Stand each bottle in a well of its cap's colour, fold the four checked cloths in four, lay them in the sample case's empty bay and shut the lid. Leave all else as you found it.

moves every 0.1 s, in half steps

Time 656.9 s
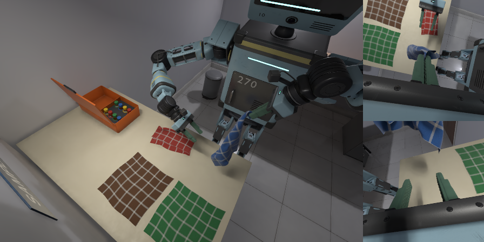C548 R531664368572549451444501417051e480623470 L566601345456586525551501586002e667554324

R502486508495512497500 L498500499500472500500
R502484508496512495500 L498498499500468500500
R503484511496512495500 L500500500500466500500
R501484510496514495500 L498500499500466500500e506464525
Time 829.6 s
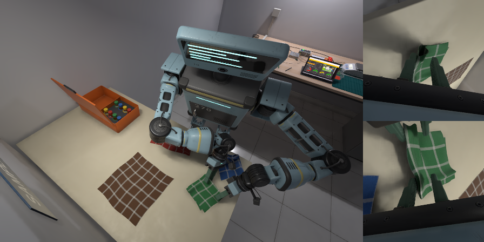C548 R546703330470580448429445455030e485650365 L557704312445582488430446454030e663650330

R503494502501500498500 L509478505504500493500
R507486504503500495500 L514464508508502486503
R509478505505500491500 L517456510511504481500
R510474506506500490500 L515454506507512481500
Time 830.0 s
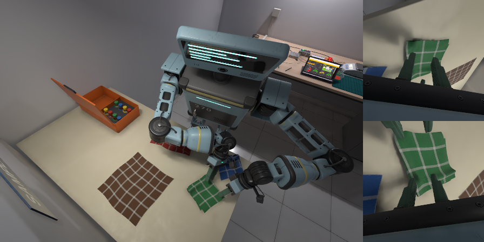C548 R547700331473582450428449454030e485649365 L560697314452587493425455452033e662647328

R510472506508500491500 L511462502502526485500
R508474507509500489503e489482498 L509472496499534486504
R504474505509498489500e485474498 L507476492498534487500
R498476503510496492504e482478499 L505478491497534489500
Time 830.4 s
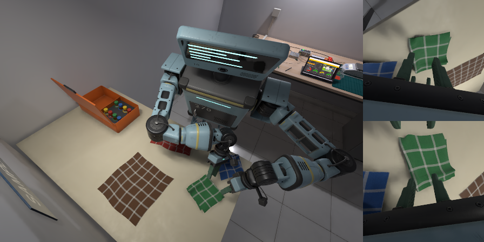C548 R549694332481587455424458451033e483646365 L562690313461592502412464471037e658643325

R491478504510494494500 L505482491497534489500
R484478504511494497500 L506484490497534489504
R481478505511494497500 L504484489497534489500
R476480505509494496504 L503488490498534487500
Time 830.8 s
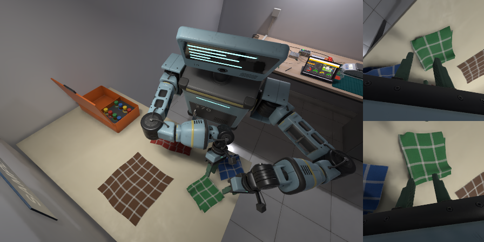C548 R546689333485591461425464444035e477643366 L563686311471595509404471495041e654641322

R475482506509492496500 L503490490496534486500e472482484
R474484505509494496500 L502494489495536488504e470484484
R472486504509494496500 L502494489497536489500
R472488504509494496503 L501498491498534492500
